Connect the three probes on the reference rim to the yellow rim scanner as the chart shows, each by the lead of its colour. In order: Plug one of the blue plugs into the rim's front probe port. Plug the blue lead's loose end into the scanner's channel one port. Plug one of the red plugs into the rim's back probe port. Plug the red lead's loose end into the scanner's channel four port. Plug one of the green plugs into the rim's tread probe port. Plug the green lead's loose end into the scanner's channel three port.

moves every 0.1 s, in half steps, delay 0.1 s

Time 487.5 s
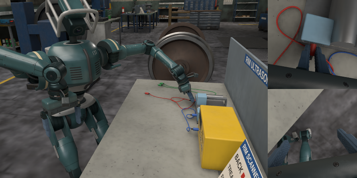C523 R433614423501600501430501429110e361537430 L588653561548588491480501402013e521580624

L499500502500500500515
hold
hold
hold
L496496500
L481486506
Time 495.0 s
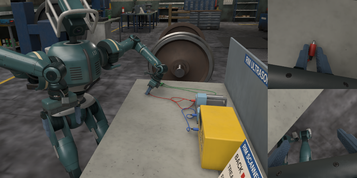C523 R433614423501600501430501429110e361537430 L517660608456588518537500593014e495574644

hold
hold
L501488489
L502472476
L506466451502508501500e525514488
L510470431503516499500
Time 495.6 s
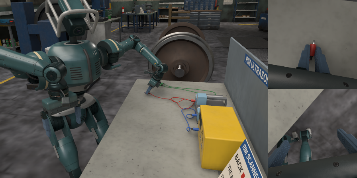C523 R433614423501600501430501429110e361537430 L518657606456588518537500593013e495574644

L513476421503524499500
L511482420504532500500
L511488424504536497500
L511490429504536497500
L510492435504536497500
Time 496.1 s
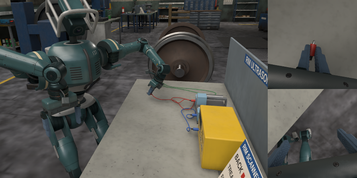C523 R433614423501600501430501429110e361537430 L521651585463588531559496580013e512579633

L510492435502536496500
L511494433502536496500
L511494433502536496500
L511494433502536496500
L511496433502536496500e541504424
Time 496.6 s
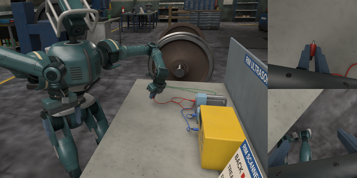C523 R433614423501600501430501429110e361537430 L524649566479587544583492555013e528582615

L511498433502536496500e536498420
L511496433501538494500e529504420
L510496435501536494500e523506428
L508498434500536496500e519496426
L509498432500538496500e517478423
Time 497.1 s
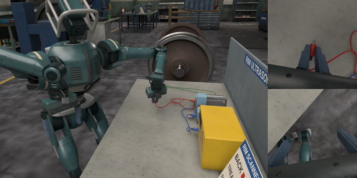C523 R433614423501600501430501429110e361537430 L527647548500587550596487523013e537584593

L512498431500538496500e513468421
L512498431497536496500e506474426
L513498434497534496500e500472432
L512498436498536495500e498474436
Re500500500 L511498433498538495500
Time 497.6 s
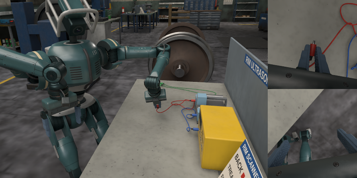C523 R433614423501600500430501429110e361537430 L530647529521586546598483488013e540576572

L511500433497536496500
L511502433497536496500
L511498433497536496500
L513500434497536496500
L514500432496538495500
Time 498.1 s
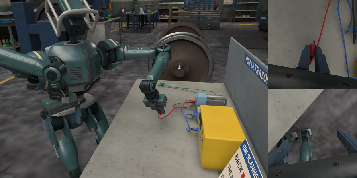C523 R433614423501600501430501429110e361537430 L533647511539586534587479455013e538575558

L514500432496538495500
L513500434496536495500
L513502434496536495500
L513502434495538497500
L514502432495538497500
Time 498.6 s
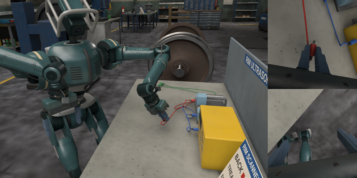C523 R433614423501600501430501429110e361537430 L537647492551584515565473429013e536574549

L513502434495536497500
L513502434496536500500
L513502434496536500500
L514502435494536499500
L515504433494536499500
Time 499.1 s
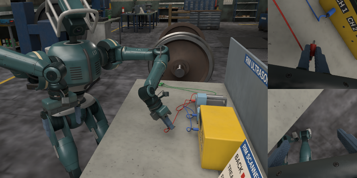C523 R433614423501600501430501429110e361537430 L540647473554584493536469412013e534575544

L514504435494536499500
L514504435494538499500
L517504434494538499500
L519506426494536499500
L522508421495534502500
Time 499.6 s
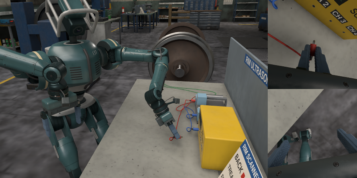C523 R433614423501600501430501429110e361537430 L545649455548582470502464407013e533577541

L526508423496528503500
L528508431497518501500
L525510450498508499500
L518508471498504499500
L512506486
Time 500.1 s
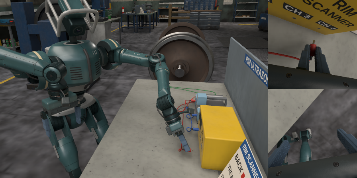C523 R433614423501600501430501429110e361537430 L552651436540581458483462409013e527583531

L507504495
hold
hold
hold
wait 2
L507498499
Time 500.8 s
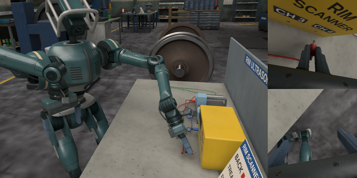C523 R433614423501600501430501429110e361537430 L554652434540581457482461410013e526584529

L513498500
L514498499
L514498499
L513500498
L511500497
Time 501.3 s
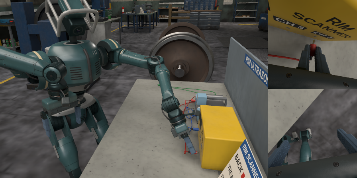C523 R433614423501600501430501429110e361537430 L557652434540581457482461410013e526585529

L511500497
L513500498500498500500
L515500497
L517498498499498497500
L521500500
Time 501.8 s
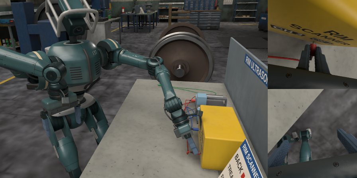C523 R433614423501600501430501429110e361537430 L560652433540581458483461409013e525586527

L525498500
L527498501498498495500
L527498501
L526498503
hold
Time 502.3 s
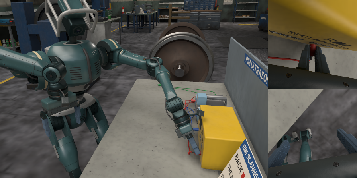C523 R432614423501600500430501429110e361537430 L561652433540581457482461410013e524586527

hold
L518498501500498496500
L511500501499498497500
L504500500
L499500502500498500500
L499500502
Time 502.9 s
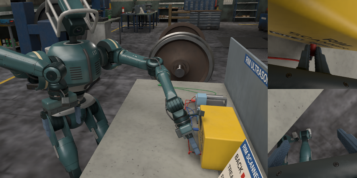C523 R433614423501600501430501429110e361537430 L561652433540581457482461410013e525586527

L497500501
hold
hold
L497500501502500501515
hold
hold
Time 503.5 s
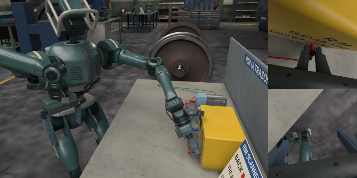C523 R433614423501600501430501429110e361537430 L561652433540581458482462409019e524586527

hold
L496496507
L490486519
L485480540498498499500
L485478562500494500500
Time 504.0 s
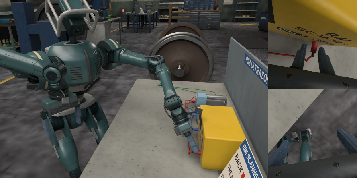C523 R433614423501600501430501429110e361537430 L559650436540581458483461409028e526584530

L485480583502486501500
L485484596503476499500
L486488602504470500500
L489490592506466501500
L493492585506462501500
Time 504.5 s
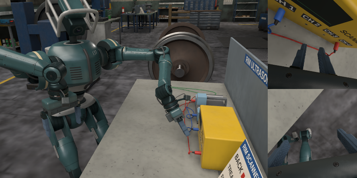C523 R433614423501600501430501429110e361537430 L555645460548582468501463407028e536576547

L494492583506462501500
L494492583506464501500e507486529
L493494585506462501500e505484528
L494496583506462501500
L496496584505462503500
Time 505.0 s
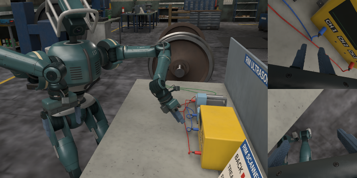C523 R433614423501600501430501429110e361537430 L553643484555583490534468411028e538572557

L496494584505462503500
L496496584505464503500
L495496581505464503500
L497496582507462504500
L497496582504464505500
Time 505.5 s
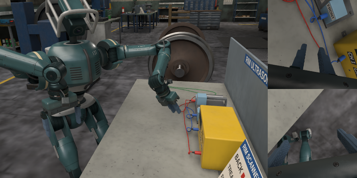C523 R433614423501600501430501429110e361537430 L551641507552585513563473428028e539571568

L495498581504464505500
L495498581504464505500
L496498584504462505500
L496498584503464504500
L497498582503464504500
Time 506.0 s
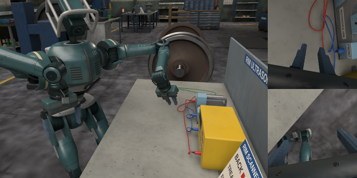C523 R433614423501600501430501429110e361537430 L550641530540586532586478453028e539572582

L497498582503462506500e488500560
L497498582502464505500e484500559
L496500584503464504500
L497500585502464505500
L498500583502464505500
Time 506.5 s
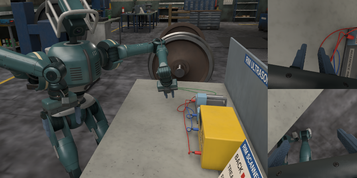C523 R433614423501600501430501429110e360537430 L549641553522587544597483485028e535574600

L497500582502462505500
L498500580500464504500
L498500580500464504500
L497500582500464504500
L497502582500464504500
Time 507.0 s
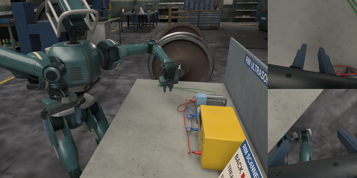C523 R433614423501600501430501429110e360537430 L548641576501588548597488521028e526578618

L497502585500464504500
L498502583500464504500
L498504580498464504500
L497504582497464505500
L497504582497464505500
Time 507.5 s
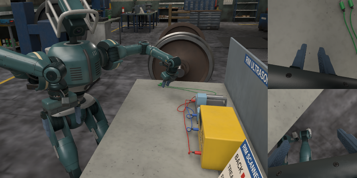C523 R433614423501600501430501429110e360537430 L548641599481588543584492553028e512583632

L497506585498464504500e462490529
L497506582498466504500e466476525
Re500498500 L497506582496464503500e472470519
Re500502500 L498508588496464503500e474470515
L498510597497468501500
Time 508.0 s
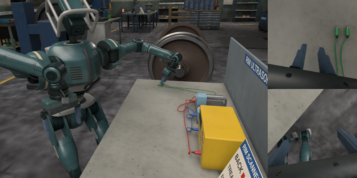C523 R433614423501600501430501429110e361537430 L547643623464588530561498579028e502580640

L498514592497476501500
L496518584499484502500
L494520565500490500500
L494520545
L497516526
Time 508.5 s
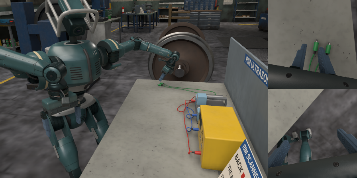C523 R433614423501600501430501429110e361537430 L545648645458588521545500589028e497577642

hold
hold
L501500498
hold
L500506500
